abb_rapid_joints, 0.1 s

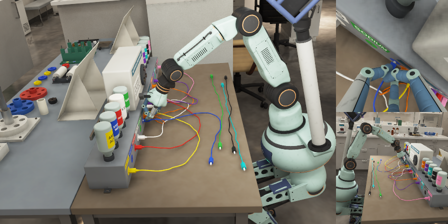R joints -6 7 102 -23 30 112, 590 11 63, 50 -12 -86, -3 -99 12, 5, tips 0 -7 146, -10 -6 127, -7 11 149. Torso joints 12. Base. Camera 560 1313 767, -4 -88 -47, -99 9 -9
MoveAbsJ [-5.8,6.7,101.8,-22.6,30.0,112.3], vmax, fine, tool0;
g_MoveTo 5.2;
Set_thumb [0.0,-7.0,146.2];
Set_index [-10.3,-5.6,126.8];
Set_middle [-6.7,11.3,149.2];
Set_torso [11.9];
Set_base [0.0,0.0,0.0];

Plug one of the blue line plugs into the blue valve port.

MoveAbsJ [-5.8,6.8,101.7,-22.7,30.0,112.3], vmax, fine, tool0;
g_MoveTo 19.0;
Set_thumb [0.0,-21.5,144.2];
Set_index [-10.4,-5.4,127.0];
Set_middle [-16.7,17.3,149.7];
